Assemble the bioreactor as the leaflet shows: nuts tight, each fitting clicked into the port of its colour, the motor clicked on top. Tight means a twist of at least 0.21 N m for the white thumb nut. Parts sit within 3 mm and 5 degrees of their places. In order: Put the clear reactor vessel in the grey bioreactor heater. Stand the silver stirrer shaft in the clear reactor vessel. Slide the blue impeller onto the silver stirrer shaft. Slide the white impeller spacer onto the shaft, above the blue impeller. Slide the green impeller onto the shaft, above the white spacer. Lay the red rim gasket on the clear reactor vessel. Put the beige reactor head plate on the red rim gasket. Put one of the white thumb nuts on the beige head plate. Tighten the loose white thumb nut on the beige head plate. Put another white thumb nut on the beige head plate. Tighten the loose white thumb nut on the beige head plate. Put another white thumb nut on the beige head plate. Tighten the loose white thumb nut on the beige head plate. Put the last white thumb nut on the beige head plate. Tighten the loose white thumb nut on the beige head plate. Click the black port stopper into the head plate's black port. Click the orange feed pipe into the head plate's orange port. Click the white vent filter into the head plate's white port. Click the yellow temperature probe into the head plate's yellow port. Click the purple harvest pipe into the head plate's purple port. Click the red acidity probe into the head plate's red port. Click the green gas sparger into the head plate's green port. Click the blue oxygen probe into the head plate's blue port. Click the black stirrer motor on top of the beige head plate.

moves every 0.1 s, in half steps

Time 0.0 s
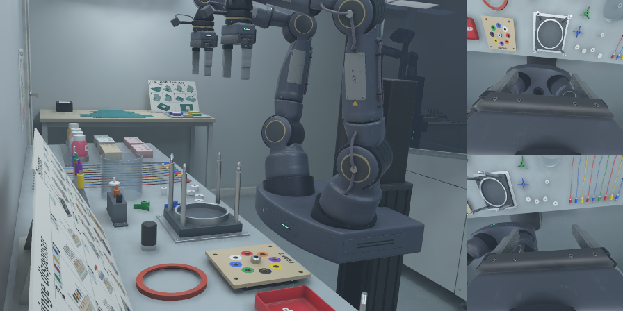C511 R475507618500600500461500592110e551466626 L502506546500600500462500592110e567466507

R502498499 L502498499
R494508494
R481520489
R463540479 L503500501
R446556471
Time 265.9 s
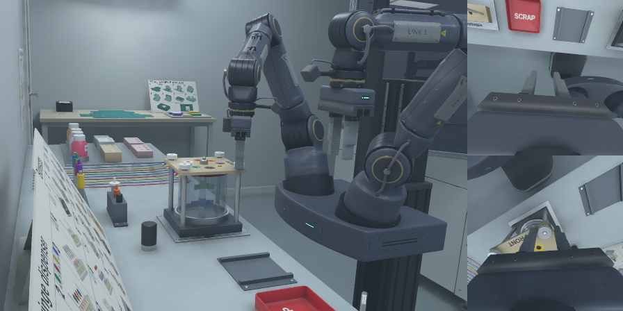C511 R507561535500600500499500400037e521473607 L554538466500600500461500592033e628477490

hold
hold
hold
hold
hold
R501500502500518500500
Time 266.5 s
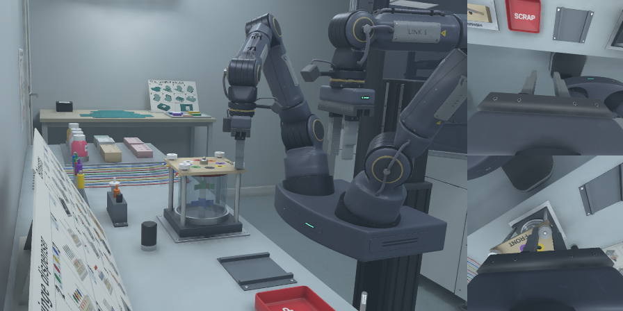C511 R507561535500600500497500400026e521473607 L554538466500600500461500592033e628477490

R501500502500546500500
R501500502500570500500
R501500502500588500500e522490490
R501500502500594500500
R501500502500596500500
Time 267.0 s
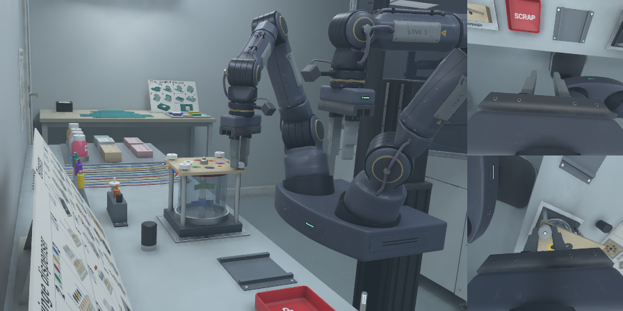C511 R507561535500600500430500428026e526471605 L554538466500600500461500592033e628477490

R501500502500596500500
R501500502500596500500
R501500502500596500500
R501500502500598500500
R501500502500598500500
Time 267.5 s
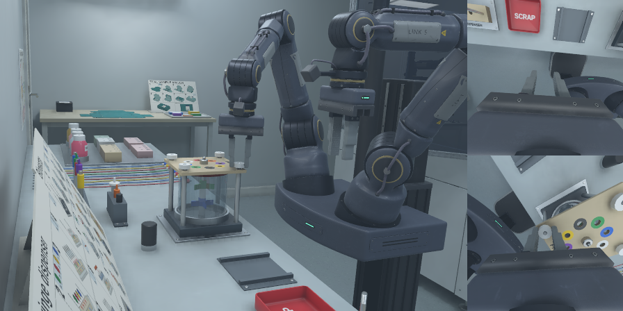C511 R507561535500600500401500511026e530470603 L554538466500600500461500592033e628477490

R501500502500600500500
R501500502500598500500
R501500502500598500500
R501500502500598500500e526496485
R501500502500598500500
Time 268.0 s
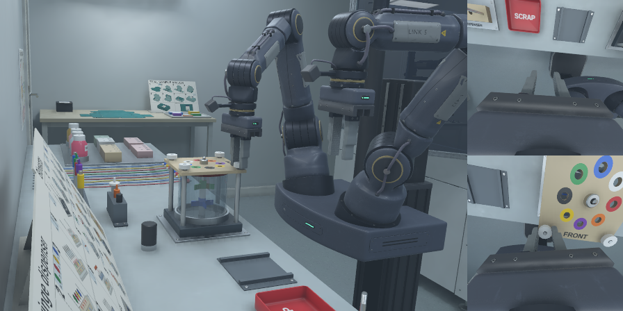C511 R507561535500600500448500586026e536468600 L554538466500600500461500592033e628477490

R501500502500598500500
R501500502500596500500
R501500502500586500500
R501500502500566500500
R501500502500542500500
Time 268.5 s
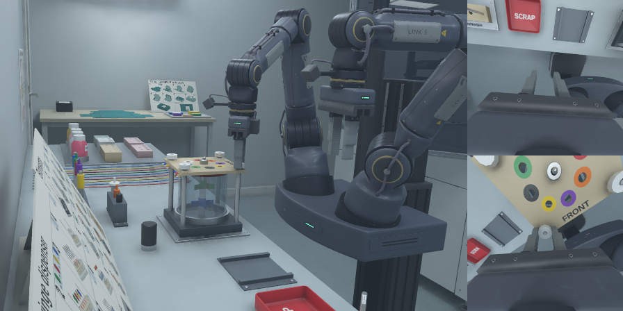C511 R507561535500600500521500598026e541468597 L554538466500600500461500592033e628477490

R501500502500518500500
hold
hold
R501500502500508500500
R501500502500518500500
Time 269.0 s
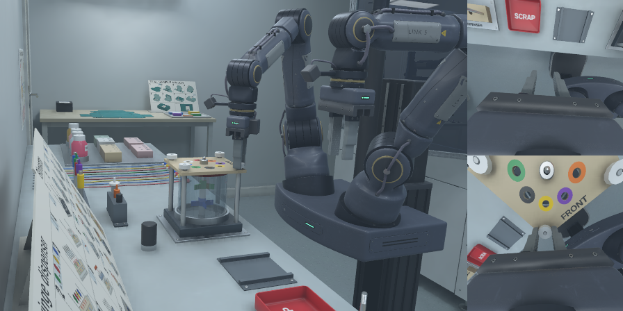C511 R507561535500600500529500596026e542468596 L554538466500600500461500592033e628477490

R501500502500524500500
R501500502500524500500
R501500502500524500500
R501500502500522500500
R501500502500524500500
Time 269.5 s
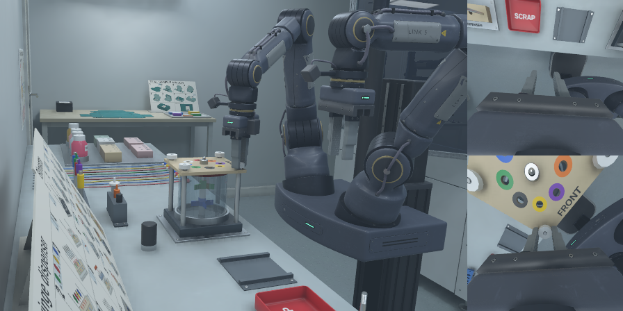C511 R507561535500600500549500587026e544468596 L554538466500600500461500592033e628477490

R501500502500524500500
R501500502500524500500
R501500502500524500500
R501500502500524500500
R501500502499522498500
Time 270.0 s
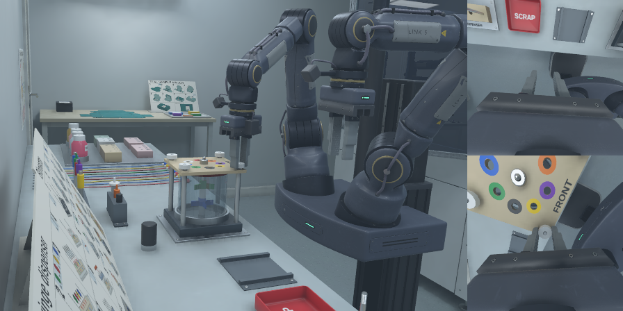C511 R507561535500600500566500575026e545468594 L554538466500600500461500592033e628477490

R501500502499518498500
R501500502500514500500
R501500502500510500500
R501500502500510500500
R501500502500510500500
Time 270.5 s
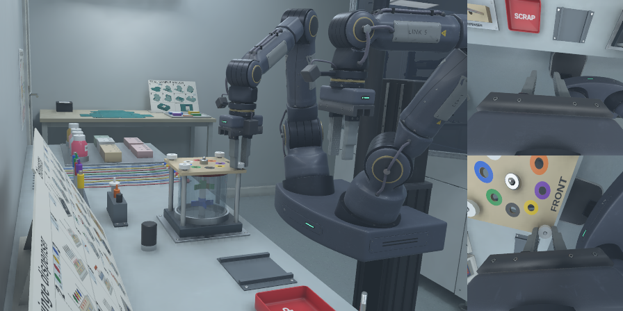C511 R507561535500600500573500569026e546468594 L554538466500600500461500592033e628477490

R501500502500510500500
R501500502500510500500
R501500502500510500500
R501500502500510500500
R501498502500498500500
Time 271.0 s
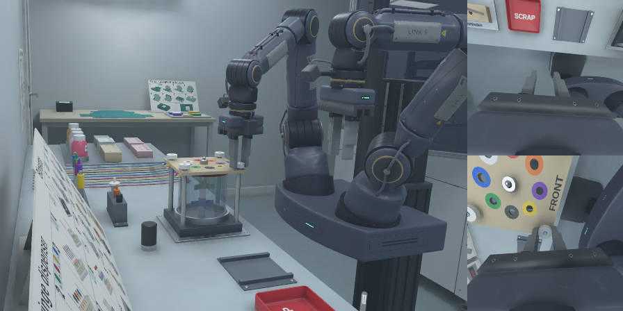C511 R507561535500600500577500564026e547468593 L554538466500600500461500592033e628477490

hold
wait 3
R501498502500500500514
R501498502500500500512
hold
hold
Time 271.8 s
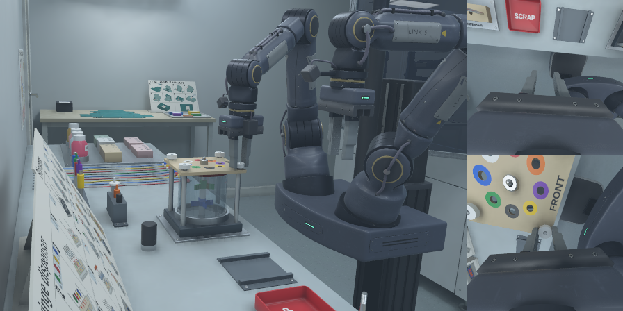C511 R507561535500600500576500565034e546468593 L554538466500600500461500592033e628477490

hold
R500500504
hold
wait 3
R502484503
R499468503500498500500
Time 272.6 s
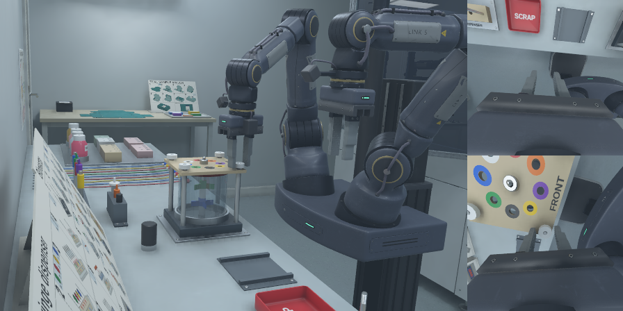C511 R507561535500600500576500565038e546468594 L554538466500600500461500592033e628477490

R492466505498490501500
R478474507498478501500
R456480514500458500500
R440482517500440500500
R432482520500430500500
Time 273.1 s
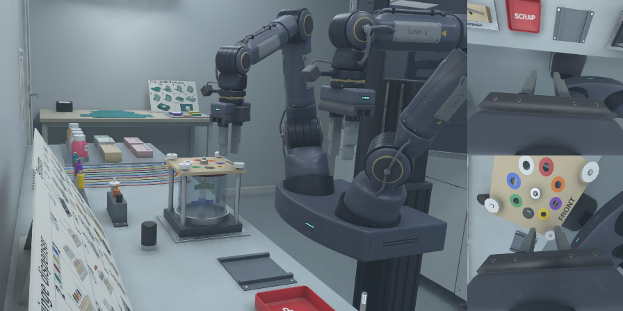C511 R498553537500600500553500585038e542468597 L554538466500600500461500592033e628477490

R431482518500430500500
R431484518500430500500
R429486519500430500500
R432490520500432500500
R432492520500430500500
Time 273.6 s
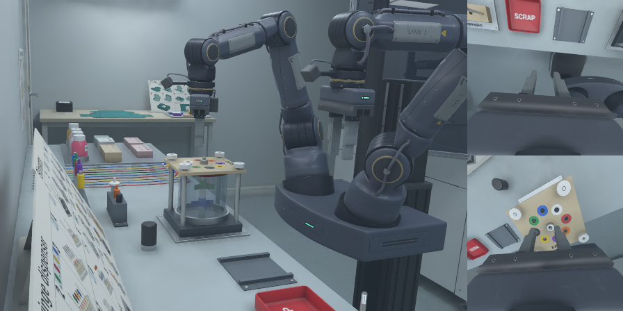C511 R479550542500600500491500600038e530471598 L554538466500600500461500592033e628477490

R429496519501428502500
R431502518499432503500
R435504518498434501500
R444504517500442500500
R458504513500456500500
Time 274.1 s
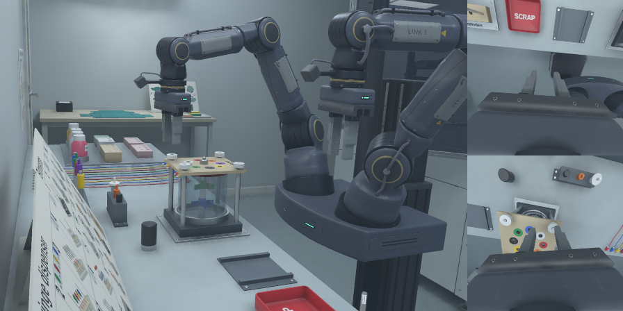C511 R461550546500600500434500576038e518476598 L554538466500600500461500592033e628477490

R474502507498474501500
R489500505498488501500
hold
hold
B501500500
